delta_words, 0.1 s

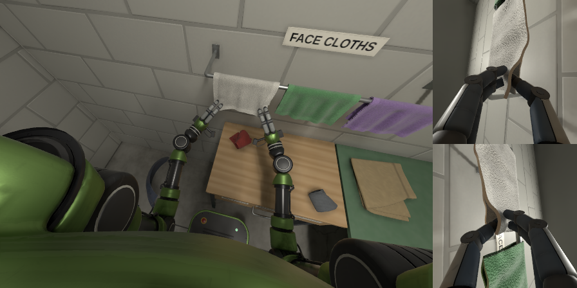R 191 478 430, -40 -67 62, -20 -60 -77, 0, tips 0 -7 146, 12 6 147, -12 11 147. L 7 488 476, 65 -67 36, 20 60 78, 0, tips 0 7 146, 12 -4 148, -12 -4 147. Base. Head 14 60. Camera 1637, 0 87 50, 100 0 0

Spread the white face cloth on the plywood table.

R left 6 down 13 near 25 tipaway 0 open 1t500530481i500477487m500476487 L left 7 down 12 near 24 tipaway 0t500471482i500525486m500521488 B500500500
